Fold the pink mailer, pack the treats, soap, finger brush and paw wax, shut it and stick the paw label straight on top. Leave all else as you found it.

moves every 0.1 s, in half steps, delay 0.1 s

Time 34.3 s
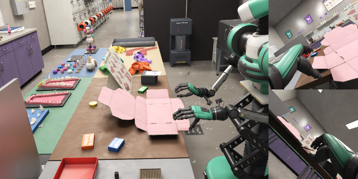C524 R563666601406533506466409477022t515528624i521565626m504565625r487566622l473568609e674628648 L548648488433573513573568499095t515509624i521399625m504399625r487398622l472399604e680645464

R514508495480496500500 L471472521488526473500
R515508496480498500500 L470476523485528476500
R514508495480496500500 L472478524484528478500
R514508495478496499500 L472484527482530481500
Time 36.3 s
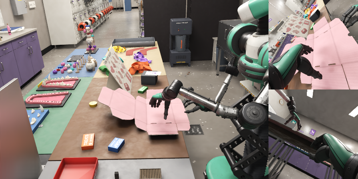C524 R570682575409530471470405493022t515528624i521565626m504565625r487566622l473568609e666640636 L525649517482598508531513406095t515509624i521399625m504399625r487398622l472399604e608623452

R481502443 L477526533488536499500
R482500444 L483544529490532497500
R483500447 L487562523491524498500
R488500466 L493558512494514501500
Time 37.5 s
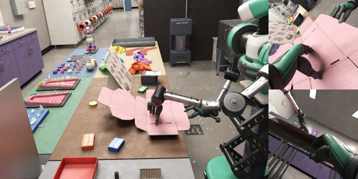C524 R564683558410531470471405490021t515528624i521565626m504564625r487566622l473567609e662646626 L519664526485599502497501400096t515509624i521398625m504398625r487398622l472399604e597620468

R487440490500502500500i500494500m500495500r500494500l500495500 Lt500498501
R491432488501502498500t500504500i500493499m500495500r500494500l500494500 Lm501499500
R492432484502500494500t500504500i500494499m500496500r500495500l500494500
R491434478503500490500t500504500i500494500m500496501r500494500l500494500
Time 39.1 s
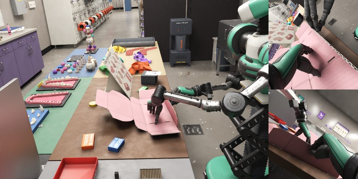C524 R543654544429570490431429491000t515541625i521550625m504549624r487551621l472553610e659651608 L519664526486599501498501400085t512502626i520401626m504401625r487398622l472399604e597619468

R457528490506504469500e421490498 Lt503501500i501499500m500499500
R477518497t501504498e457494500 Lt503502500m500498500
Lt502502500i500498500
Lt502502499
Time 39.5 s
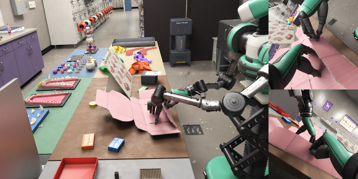C524 R537658542441581493420441492000t515541624i521550625m504549624r487551622l472553610e644650607 L519664526486599501497501400088t513503625i521401626m504400625r487398622l472399604e597619468

Lt502501500
R500502503500500503500t500502500i499500500m500501501r500501500l500501500 Lt502496501i500501500m500501500
R517492508498498513500t500488503i501515504m499514504r499515504l497512502 Lt502497501i501500500
R535482514496496525500t500463502i502539503m499535505r499538504l496535500 Lt502499500
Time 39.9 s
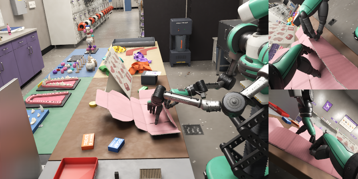C524 R538658542440580493421440491000t514540624i521550625m504550625r487551622l472554610e644650607 L519664526486599502497501400087t513503625i520403627m504400625r487398622l472399604e597620468

R548480519496494532500t501450499i502551500m500553500r499550500l499546494 Li501498499
R553482520495492534500t500458496i501543496m500543497r501539497l502537491
R557484521495490534500t500477496i499529494m501535495e574492538 Lt502500500m500499500
R556486522495492526500i498513496m501513497r501508498l502507496e567488538 Lt502501500i501496499
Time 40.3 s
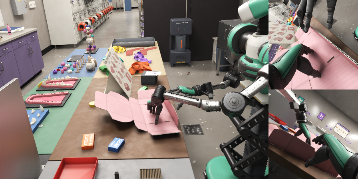C524 R547653545425565487435424490093t515492624i523599627m504601627r487602623l471599605e656650613 L519664526486599501497501400087t513504625i520403627m504400625r487398622l472399604e597620468

R536470532500500503500i498505498m500503499
R510450543504506478500m500498501r500502499 Lt502502500
R494442548505508464500i500499500
R487448548505508461500
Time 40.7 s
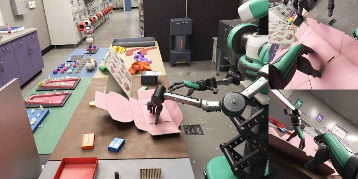C524 R552645552427567487434426490096t515488623i521606624m504607625r487606622l472603603e663648619 L519664526486599502497501400089t514504625i521402627m504399625r487398622l472399604e597620468

R478458549503508460500m500499500 Li500497499
R467466550500506460500 Lt501499500i500498499
R456474552496504459500 Lt501497501i500499500m500501500
R447480553493504460500
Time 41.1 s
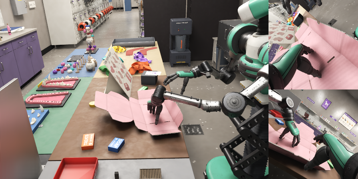C524 R548638563447584492416446494096t515488623i521606624m504606626r487607622l472603603e650647624 L519664526486599502497501400089t514505625i521403627m504399625r487398622l472399604e597620468

R442486554493504460500 Lt501498500
R439488554492504461500
R435490556492504461500
R430492555492504461500 Lt501499501i500499500m500499500
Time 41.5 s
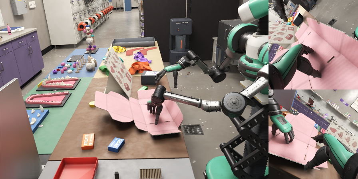C524 R539635573468594489405468499096t515488623i521606624m504606625r487607622l472603603e633643623 L519664526486599501497501400088t514504625i521402626m504400625r487398622l472399604e597620468

R422500554492502461500 Lt501500500i500498499
R411510551493500462500 Lt501501500
R402524546494500465500
R394534540495498471500 Lt501501500
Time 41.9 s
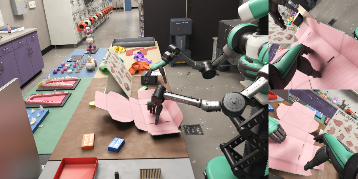C524 R522636585498598482400499502096t515488623i521606624m504606625r487607622l472603603e616634621 L519664526486599501497501400089t514505625i520403627m504399625r487398622l472399604e597620468

R393540535497496475500 Lt501501500
R401540531497496480500 Li501496499
R435528519498498489500 Lt501502500m500499500
hold
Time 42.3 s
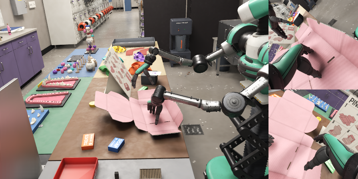C524 R504643592517596478401517499096t515488623i521606624m504606625r487607622l472603603e600620615 L519664526486599502497501400089t514505625i521403627m504399625r487398622l472399604e597620468

R494504501
Lt501498501i500499500m500501500
Lt501493501i500501500m500502500
hold
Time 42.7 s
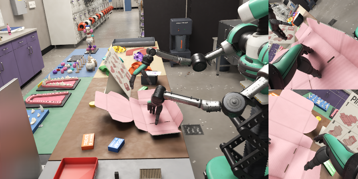C524 R502644592517596478401517499096t515488623i521606624m504606625r487607622l472603603e598617614 L519664526486599502497501400089t514505625i521402627m504399625r487398622l472399604e597620468

Li500502500m500502500
Lt501497501i500501500m500501500
Lt501500501i500501500m500499500
Lt501501500i500499500
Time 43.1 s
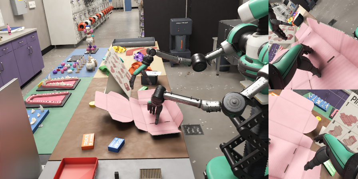C524 R502644592516596479401517500096t515488623i521606624m504606625r487607622l472603603e598617614 L519664526486599502497502400087t514502625i521401626m504401625r487398622l472399604e597620468

Lt501501500
Lt501501500m500499500
Lt502501500
hold
Lt501501500i500499500
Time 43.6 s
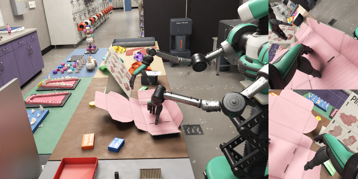C524 R502644593516596479401517500096t515488623i521606624m504606625r487607622l472603603e598617614 L519664526486599502497501400090t514505625i521400626m504400625r487398622l472399604e597620468

Lt501502500
Lm500499500
Lt501500500
Lt501498500i501500500
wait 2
Lt501499501i500499500
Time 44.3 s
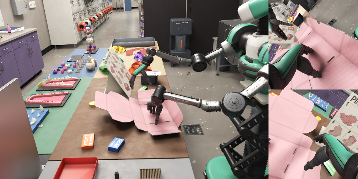C524 R502644593516596479401517500096t515488623i521606624m504606625r487607622l472603603e598617614 L519664526486599502497501400091t514505625i521401626m504399625r487398622l472399604e597620468

Lt501500501
hold
Lt501501500i500499500
Lt501498500i500501500m500501500
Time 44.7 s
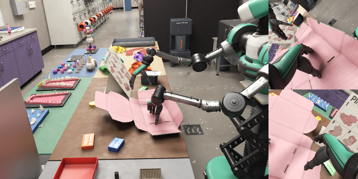C524 R502644593516596479401517500096t515488623i521606624m504606625r487607622l472603603e598617614 L519664526486599502497501400091t514505625i521400626m504399625r487398622l472399604e597620468

Lt501497501
Lt501494501i500502500m500502500
Lt502495501m500501500
Lt502496501i500499500
Lt502498501m500499500
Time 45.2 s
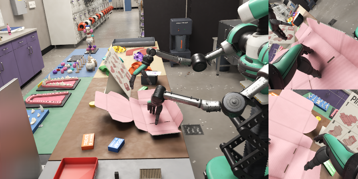C524 R502644593516596479401517500096t515488623i521606624m504606625r487607622l472603603e598617614 L519664526486599502497501400089t513505625i520403627m504400625r487398622l472399604e597620468

Lt502499500i501497499
Lt501500500
Lt501499500i501499500
Lt501497501i500499500
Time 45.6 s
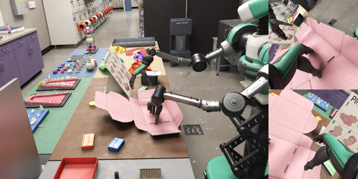C524 R502644593516596479401517500096t515488623i521606624m504606625r487607622l472603603e598617614 L519664526486599502497501400089t514505625i521402627m504400625r487398622l472399604e597620468

hold
hold
hold
L505508496500508500500t502496501i500501500m500501500
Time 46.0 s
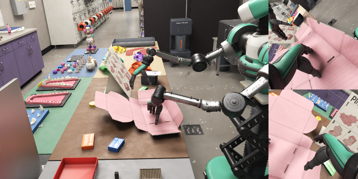C524 R502644592516596479401517500096t515488623i521606624m504606625r487607622l472603603e598617614 L519664526486599502497501400089t514504625i520401626m504399625r487398622l472399604e597620468

L510508493500518500500
L513508492501524498500t501496501
L513508492501522498500t501498500
L509508494501514498500t501500500i501500500m500499500
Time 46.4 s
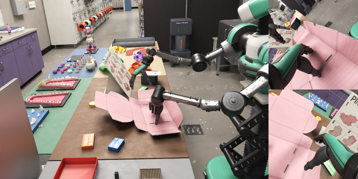C524 R502644593516596479401517500096t515488623i521606624m504606625r487607622l472603603e598617614 L520664525486599503487501401087t514503626i520401626m504400625r487398622l472399604e597619468

Lt502502500i501499500
hold
Lt502503500i501498500
hold
Lm500499500
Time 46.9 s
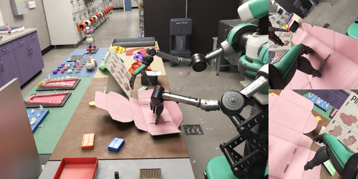C524 R502644593516596479401517500096t515488623i521606624m504606625r487607622l472603603e598617614 L521664525486599504481501402088t513503625i520400626m504399625r487398622l472399604e596618469

Lt502499500i500501500m500501500
Lt502496501i500502500
Lt502497501i500501500
Lt502498501i501499500
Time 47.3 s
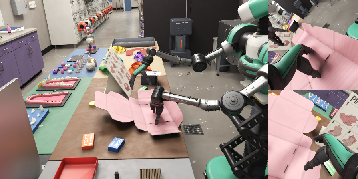C524 R502644593516596479401517500096t515488623i521606624m504606625r487607622l472603603e598617614 L521664525486599504481501402089t513504625i520402626m504399625r487398622l472399604e596618469

Lt502500500i501497499m500499500
hold
Lt502499500i500499499
hold
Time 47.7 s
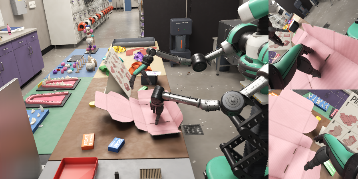C524 R502644593516596479401517500096t515488623i521606624m504606625r487607622l472603603e598617614 L521664525486599504481501402088t513504625i521402627m504400625r487398622l472399604e596618469

Lt502499500
Lt502500500i501497499
Lt502501500
hold
Lt502501500
Li500496499
Lt502502500
Lm500499500
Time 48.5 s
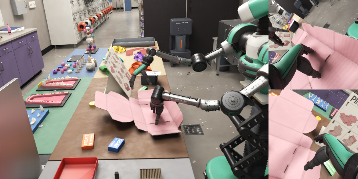C524 R502644593516596479401517500096t515488623i521606624m504606625r487607622l472603603e598617614 L521664525486599504481501402089t513505625i521402627m504399625r487398622l472399604e596618469

hold
hold
Lt502498500i501501500m500501500
Lt502496501i501502500
hold
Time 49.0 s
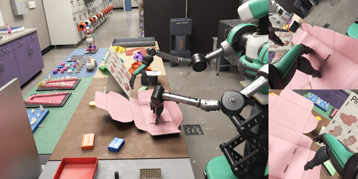C524 R502644593516596479401517500096t515488623i521606624m504606625r487607622l472603603e598617614 L521664525486599504481501402091t513505625i520400626m504399625r487398622l472399604e596618469

Lt502497501
Lt502498500i500499499
Lt502500500i500498499
Li500497499m500499500
Lt502500500
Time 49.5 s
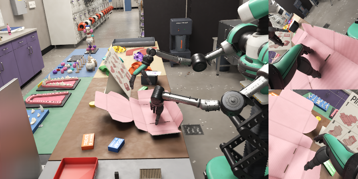C524 R502644593516596479401517500096t515488623i521606624m504606625r487607622l472603603e598617614 L521664525486599504481501402090t513505625i520402627m504399625r487398622l472399604e596618469

Lt502501500
hold
L501508496498500499500
L500510497494498501500
L500512497492498501500
Li501497499
L500514497t501501500
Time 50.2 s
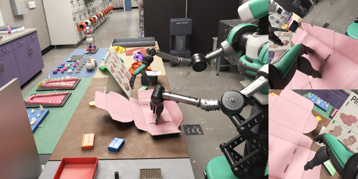C524 R502644592516596479401517500096t515488623i521606624m504606625r487607622l472603603e598617614 L521664525485599502481499402091t514506625i520401626m504398625r487398622l472399604e596618469

L500514497496498499500t501502500i501497499
hold
Li501496499
Li501496498
Li501496498m500501501
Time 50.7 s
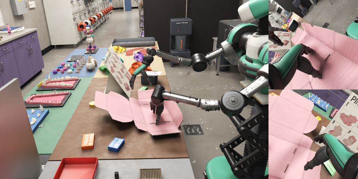C524 R502644592516596479401517500096t515488623i521606624m504606625r487607622l472603603e598617614 L521664525486599502482499402094t515508624i521400626m504398625r487398622l472399604e596618469

L504514498496506499500i501497498
L508514493494514501500i501496498
L512514491494522501500i501496497m501502501
L516512489494524498500i502495497
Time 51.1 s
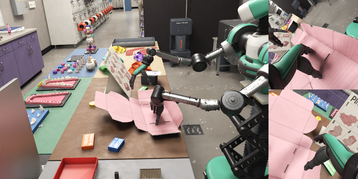C524 R502644593516596479401517500096t515488623i521606624m504606625r487607622l472603603e598617614 L521664525485599503478499403094t515508624i520400626m502397625r487398622l472399604e596618469

L514512491494518498500i503495497
L508512493494510498500i502497499m503503502
Lt499500500i500502502m504503502
Li499504503m504504502
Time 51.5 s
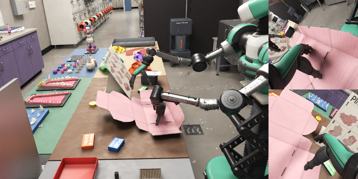C524 R502644593516596479401517500096t515488623i521606624m504606625r487607622l472603603e598617614 L523664524485599504467499406096t515508624i522394623m501397625r487398622l472399604e595617470

Lm505504501
Li499504501
Lm506504501
Li499502500
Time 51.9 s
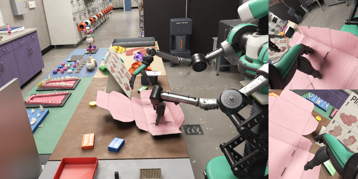C524 R502644593516596479401517500096t515488623i521606624m504606625r487607622l472603603e598617614 L523664524486599505466499406096t515508624i521397625m503398625r487398622l472399604e595617470

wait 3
Li500498499
Li501498498m502503501
Li501497498
Li501496498m501503502
Li501495497
Li501493497
Li501492496
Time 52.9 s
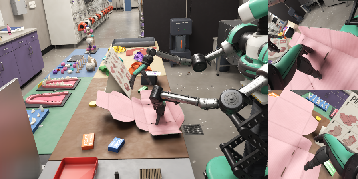C524 R502644592516596479401517500096t515488623i521606624m504606625r487607622l472603603e598617614 L523664524486599505466500406094t515508624i521399626m505398626r487398622l472399604e595617470

Li501492496m501504501
Li501492496
Li500499499m500504501
Li500502501
Li499503501
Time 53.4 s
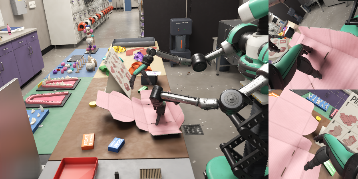C524 R502644593516596479401517500096t515488623i521606624m504606625r487607622l472603603e598617614 L523664524486599505466500406096t515508624i522396625m504398625r487398622l472399604e595617470

hold
Li500502500
Lm501504501
hold
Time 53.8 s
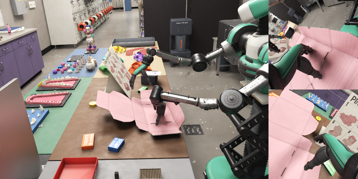C524 R502644593516596479401517500096t515488623i521606624m504606625r487607622l472603603e598617614 L524664524486599505465500406095t515508624i521397625m504398625r487398622l472399604e595617470

hold
hold
Li500501501
hold
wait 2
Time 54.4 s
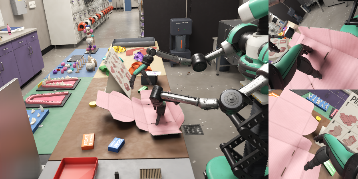C524 R502644593516596479401517500096t515488623i521606624m504606625r487607622l472603603e598617614 L524664524486599505465500406095t515508624i521398625m504398625r487398622l472399604e595617470

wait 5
Lm500505501
Li500501500
hold
Li500500499
hold
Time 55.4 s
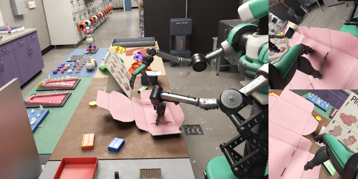C524 R502644593516596479401517500096t515488623i521606624m504606625r487607622l472603603e598617614 L524664524486599505465500406095t514508624i521398625m504398625r487398622l472399604e595617470

hold
hold
Li500501501
Lm501504502
hold
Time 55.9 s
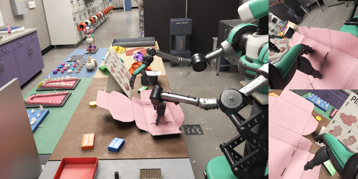C524 R502644593516596479401517500096t515488623i521606624m504606625r487607622l472603603e598617614 L524664524486599505465500406095t514508624i521398625m504398625r487398622l472399604e595617470

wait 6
Li501501501
hold
Lm501505501
L499514494497500500500
